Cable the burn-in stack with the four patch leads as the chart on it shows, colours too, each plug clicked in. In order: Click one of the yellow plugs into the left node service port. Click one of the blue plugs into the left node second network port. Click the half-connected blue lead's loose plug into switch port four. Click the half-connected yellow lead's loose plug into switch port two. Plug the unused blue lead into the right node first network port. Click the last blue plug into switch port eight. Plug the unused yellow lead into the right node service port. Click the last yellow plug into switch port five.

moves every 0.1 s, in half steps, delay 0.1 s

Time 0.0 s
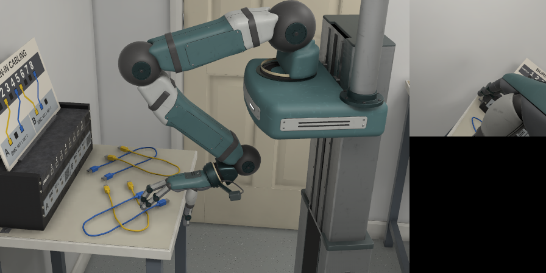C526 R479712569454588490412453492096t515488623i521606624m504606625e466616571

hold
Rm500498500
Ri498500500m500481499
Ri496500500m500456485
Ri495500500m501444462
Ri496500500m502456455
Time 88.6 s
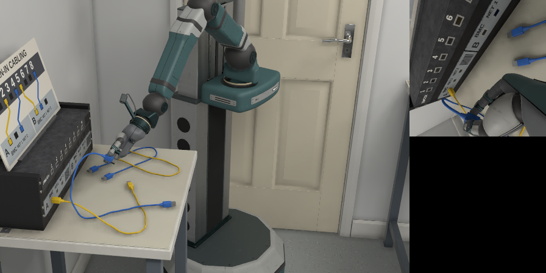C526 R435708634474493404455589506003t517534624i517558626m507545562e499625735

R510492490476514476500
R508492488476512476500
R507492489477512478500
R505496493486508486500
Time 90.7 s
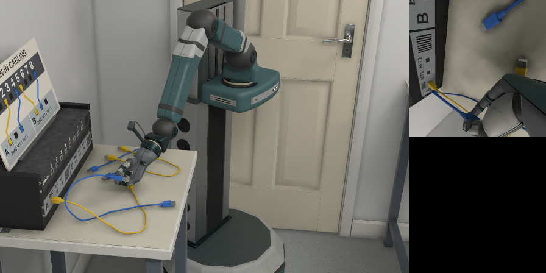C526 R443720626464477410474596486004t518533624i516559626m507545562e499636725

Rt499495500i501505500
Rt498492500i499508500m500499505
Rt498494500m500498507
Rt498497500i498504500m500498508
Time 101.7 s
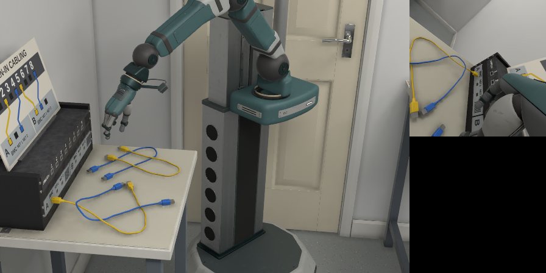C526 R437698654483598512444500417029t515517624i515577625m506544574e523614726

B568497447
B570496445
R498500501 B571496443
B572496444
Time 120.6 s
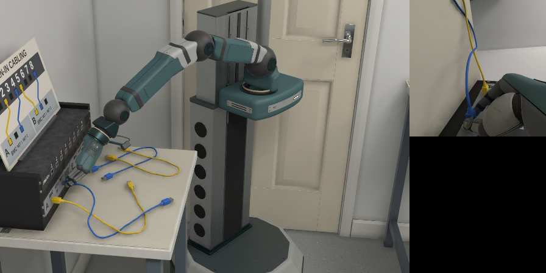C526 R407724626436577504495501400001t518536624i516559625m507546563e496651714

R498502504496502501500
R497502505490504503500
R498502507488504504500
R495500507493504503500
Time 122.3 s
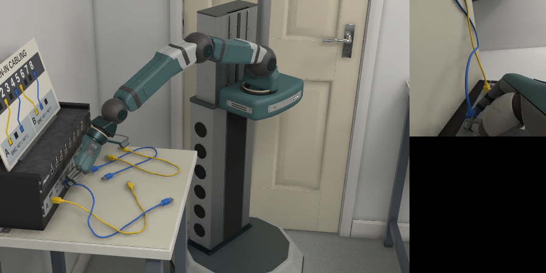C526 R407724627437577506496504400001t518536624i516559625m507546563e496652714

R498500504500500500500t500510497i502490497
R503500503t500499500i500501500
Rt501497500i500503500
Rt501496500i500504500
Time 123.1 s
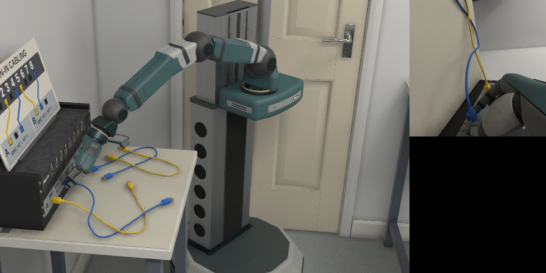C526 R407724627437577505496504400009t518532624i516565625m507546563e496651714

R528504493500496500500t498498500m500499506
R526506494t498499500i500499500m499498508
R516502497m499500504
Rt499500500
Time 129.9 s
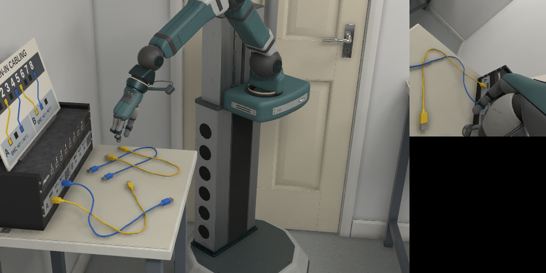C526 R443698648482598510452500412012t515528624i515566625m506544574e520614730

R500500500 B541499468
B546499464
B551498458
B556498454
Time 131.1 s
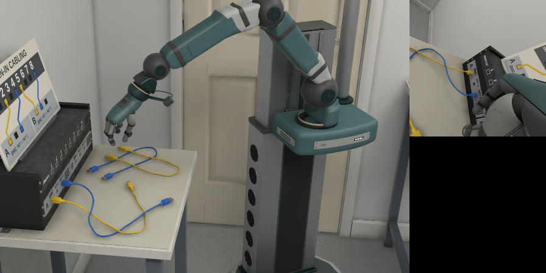C526 R442698641487598517421500439012t515528624i515566625m506544574e545614684

B571496444
B571496444
B569496446
B566496448
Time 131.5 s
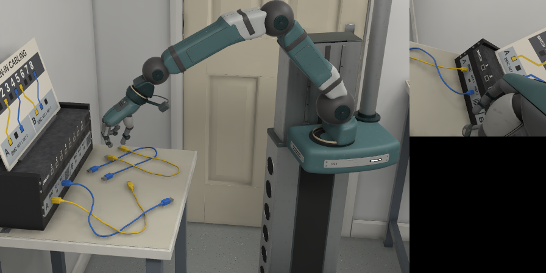C526 R440698638491598519411500454012t515528624i515566625m506544574e550614662

B561497451
B558497455
B555497457
B550497461
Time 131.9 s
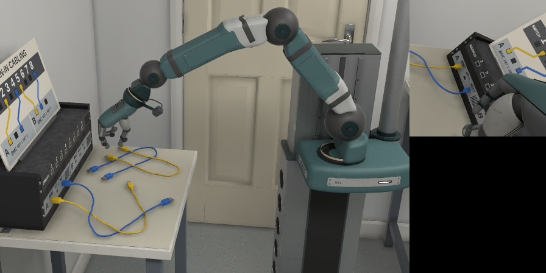C526 R438698635494598520405500470012t515528624i515566625m506544574e550614642

R500500500 B545498466
B539498471
B534498474
B527499479
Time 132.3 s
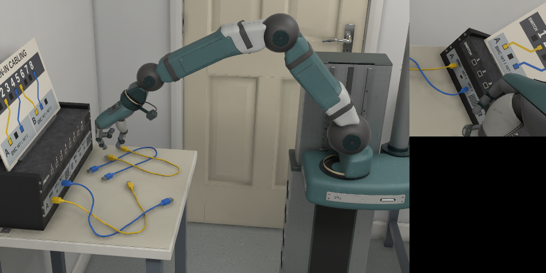C526 R437698633496598521402500480012t515528624i515566625m506544574e549614627

B521499486
R500500500 B514499490
B508499494
hold
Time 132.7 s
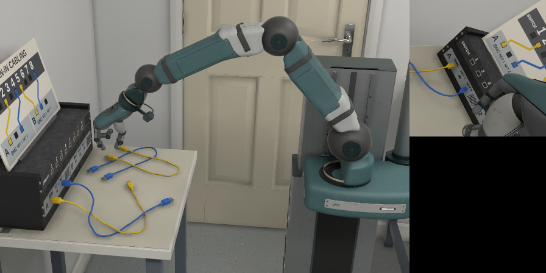C526 R436698632497598521401500484012t515528624i515566625m506544574e548614620

hold
hold
hold
hold
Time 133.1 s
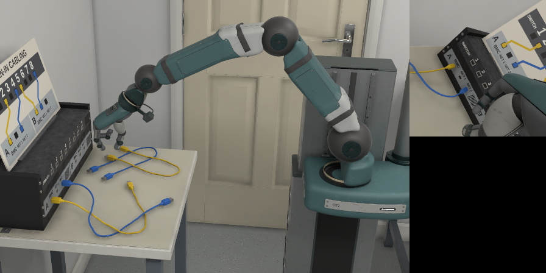C526 R436698631497598521401500484012t515528624i515566625m506544574e547614620

hold
hold
hold
hold
R530514499487518506500 B500500500
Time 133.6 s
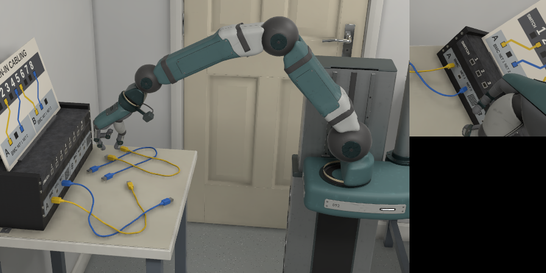C526 R436698632497598521401500485012t515528624i515566625m506544574e547614620

R559528496472538510500
R573530495468544511500
R573532495468542511500
R572536496466542512500
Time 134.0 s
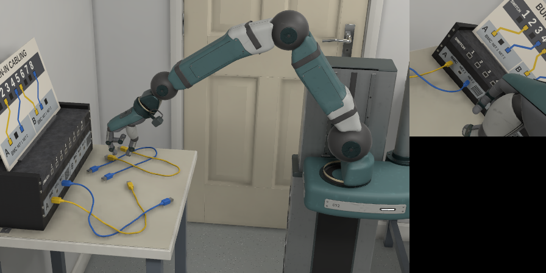C526 R446703631494600505400494507012t515528624i515566625m506544574e555609620

R572534496466542512500
R573534495466542512500
R574536497464542513500
R574536497464542513500
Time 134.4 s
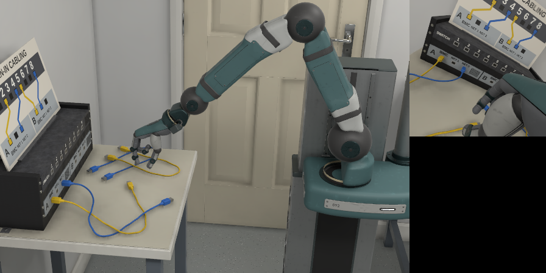C526 R462710629483597483409491540012t515528624i515566625m506544574e564604619

R570538495466538512500
R563548495469534509500
R550556495475526507500
R529558497485514504500
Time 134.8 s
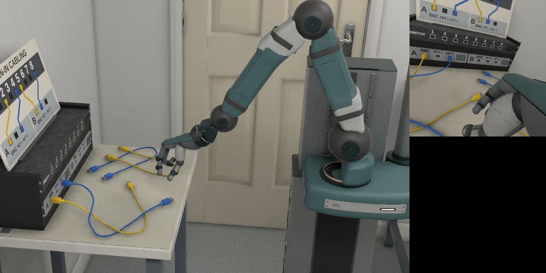C526 R476719627466588466425497567012t515528624i515566625m506544574e567603620

R510552500
R501534502
R498510501500500500500
hold
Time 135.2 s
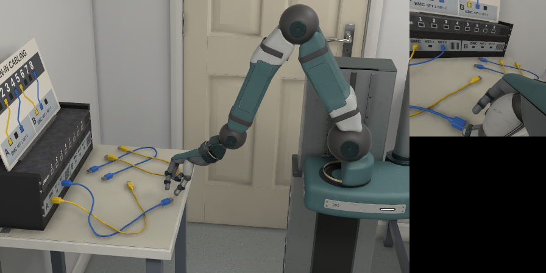C526 R480729627463585463430500571012t515528624i515566625m506544574e559606621

hold
hold
R500500500
R490506490498500501500
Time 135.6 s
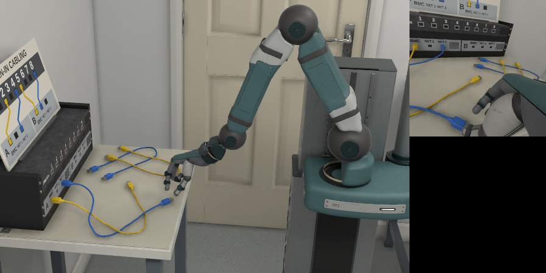C526 R480729627462585463430500571012t515528624i515566625m506544574e559607621

R472518474495498507500
R469526471495498507500
R486530486
R502524499
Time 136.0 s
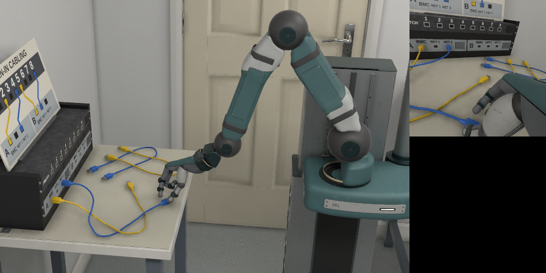C526 R475733623460583460429500571012t515528624i515566625m506544574e553610621

R503512500
hold
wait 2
Rt500504500i500496500
hold
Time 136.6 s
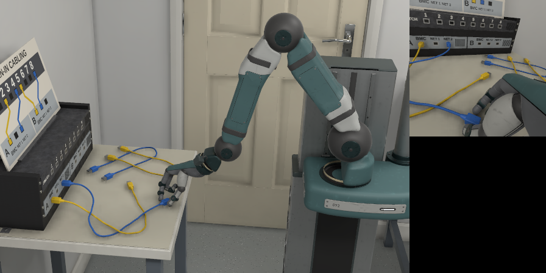C526 R476735623460582460429500571011t515529624i515566625m506544574e550612621

Ri500495500
Rt500504500i501495500
Rt500505500i501495500
Ri501495500
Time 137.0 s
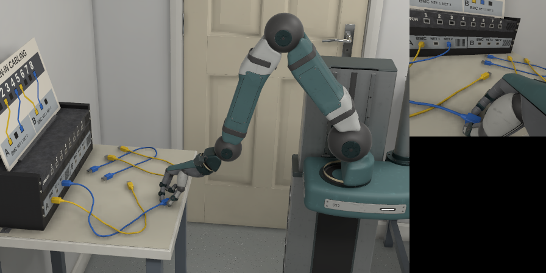C526 R476735622460582460429500571007t515530624i515561625m506544574e550612621

Rt500502500i500499500
Rt500505498i500496498m500500499
Rt500509497i501492497m500500497
Rt501512496i502490496
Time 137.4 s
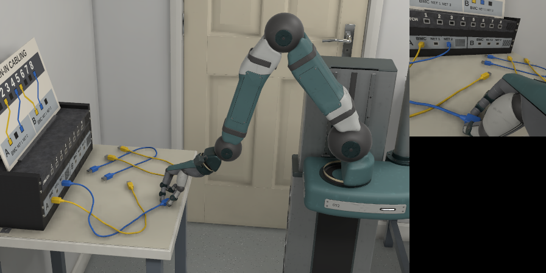C526 R476735622460582460429500571005t516531625i516559626m506544574e550612621

Rm500500497
Rm500500497
Rt500511497m500500497
Rm500500497
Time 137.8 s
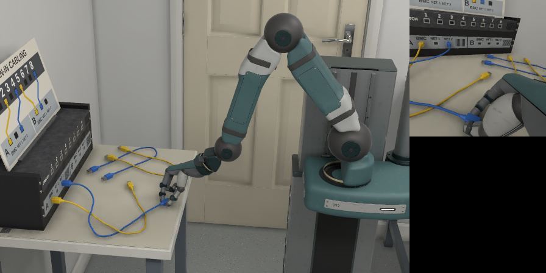C526 R476735622460582460429500571004t516532624i517557625m506544571e550612621

Rm500500497
hold
Rm500500497
hold
Rm500500497
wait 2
R496500501516484487500t500510497i501493498m500501498
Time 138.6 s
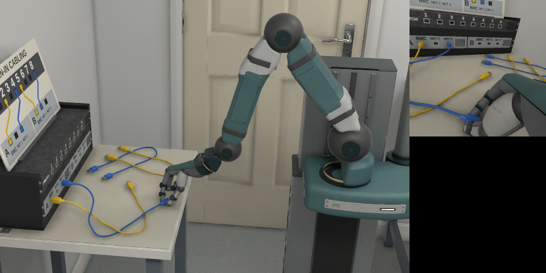C526 R476735622460582460429500571004t516532624i517557625m507544564e550612621

R492498499531466475500t499508498i500494498
R492498496537458473500t498507498i500496499m500501499
R493498495538454477500m500500501
R496500495536452481500i501494498
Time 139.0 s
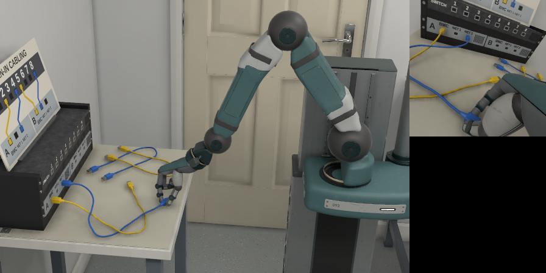C526 R475735622479593470416499555004t518533624i516558625m507545562e553610620

R495500494536450484500t497504499i501495499m500499502
R497502493537450488500m500499502
R499502493536448494500t498503499i500496499m500499503
R501502492536448497500
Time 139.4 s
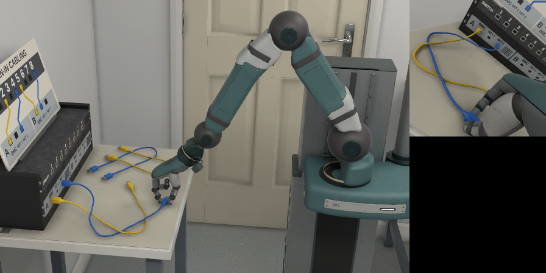C526 R475735622498600497401499515004t515533624i516559626m507544565e553610619

R501504489536450500500m500500502
R502506490535450502500
R505506491538450506500t500504499i501495498
R507506489539450510500i501494498
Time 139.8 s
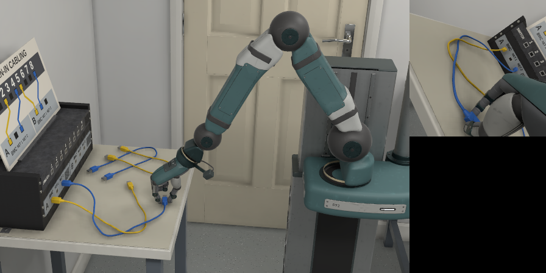C526 R475735622495598520402499481004t515533624i516559626m507544567e553610617

R508508491540454514500
R509508492539456520500
R509510492540458524500m500500499
R508510494541462529500
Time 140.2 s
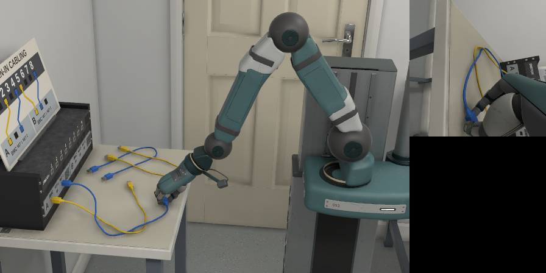C526 R475735621470584545417499445004t515533624i516559625m507544567e553610616

R507510497539468530500
R505508496523482520500
R503504497508494507500
hold
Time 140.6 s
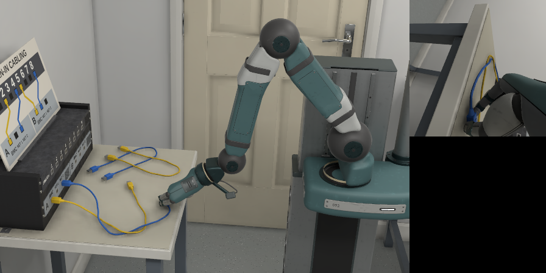C526 R476736621447566554429500430004t515533624i516559625m507544566e547613615

hold
Rt500506499i502492498
Rt501513496i503485495
R502498499t501521493i504478491
R502492499i504477490m500501498
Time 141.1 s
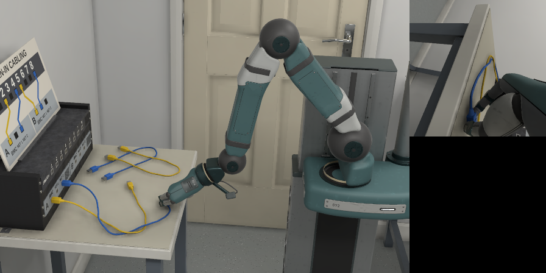C526 R476736621447566554429501430004t515533624i516559625m507544566e547614615

R502482499
R497470500t502514495i502485494m500501498
R487448500t502509498i501491497m500500498
R473432501
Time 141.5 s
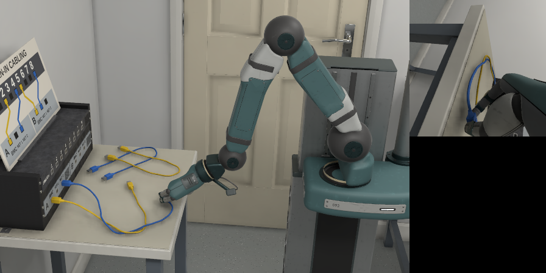C526 R475732621448566554429501430003t514533624i516558625m507545564e551611614

R448440503
R425456506t503510497
R413470506t503512497i502490497
R411474505
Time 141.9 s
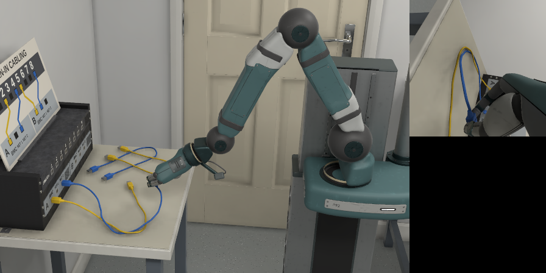C526 R465720622448566554428501430004t514532625i516558625m507545563e557607614

R413474503500500503500t502514496i502488496
R414474505t502515495i502485494
R416476504t503518494i503483493
R420476503500500500500t503520493i503481492
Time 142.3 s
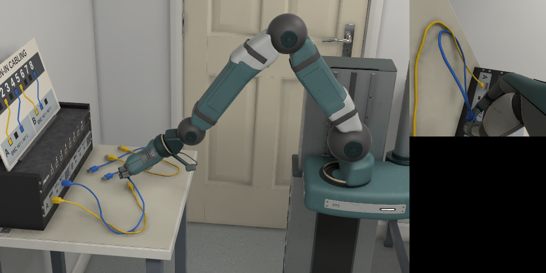C526 R446714623448566554428500430003t514533624i516558625m507545563e551611615

R430480502t504522492i504480491
R444484501i503480491
R467490501
Rt506517494i495483493
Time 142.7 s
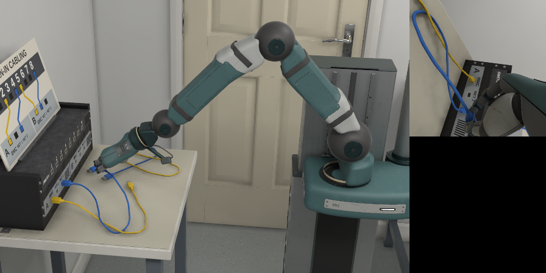C526 R430710623448566555428501431001t513534624i524556625m507545563e544616615

Rt509509497i492489495
Rt510506498i492491496
Ri497490496
Rt506511497i500492497
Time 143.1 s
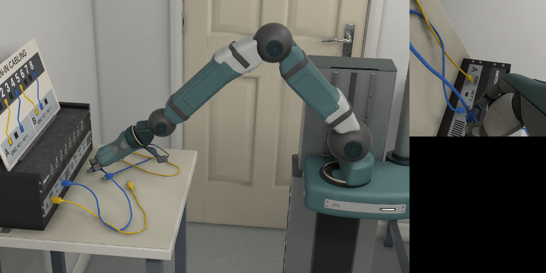C526 R429709623448566555428501431003t513534624i519557625m507545563e544616615

Rt503512497i501493498
hold
Rt500511497
hold
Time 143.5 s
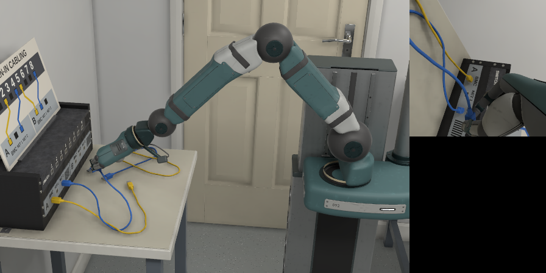C526 R429710623448566555428501431004t519533625i516558625m507545563e544616615

hold
B498500501
B494500505
B487500511
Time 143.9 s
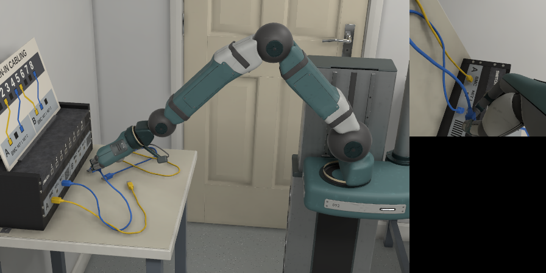C526 R429710623448566555428501430004t518533624i516559626m507545563e544616615

Rt499509497i501490496 B479500517
B472499522
R500500500 B466499527
B460499531
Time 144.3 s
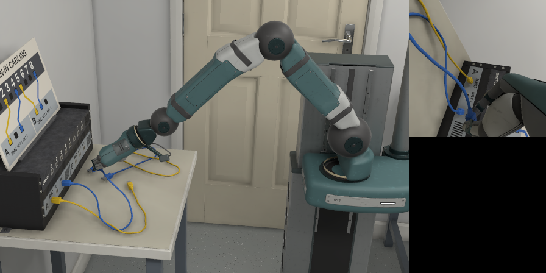C526 R430710623445566552432501427004t517532624i516558625m507545563e545616621

B454499536
B449498542
B445498546
R502500499 B441497548
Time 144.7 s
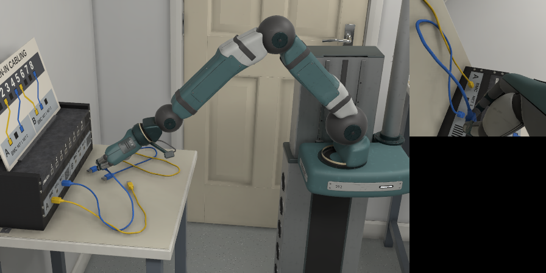C526 R433710624440566545440501420004t516532624i516557625m507545563e547616634

B436497551
B433497553
B431496555
R499500498 B430496557
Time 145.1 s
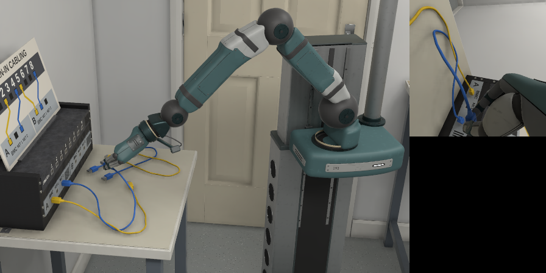C526 R436709626433566536453500412004t516532624i516557625m507545563e548616654

B428496557
B428496556
B429496557
B430496556
